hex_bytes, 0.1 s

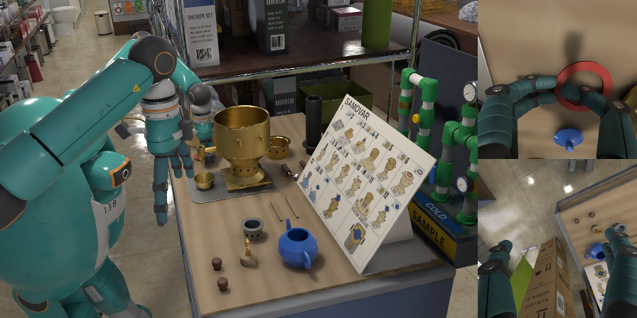R -141 413 684, 0 100 0, 14 0 99, 126, tips 0 -75 146, 12 74 147, -12 74 147. L -155 716 1373, 0 100 -1, -23 1 97, 4, tips 0 13 129, 12 -9 131, -12 -8 130. Base. Camera 727, -3 46 89, 100 7 0

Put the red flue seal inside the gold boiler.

8008008008008008000008008008008008008008008008008018027DE800800800FFF800800800800800800800800800800800800
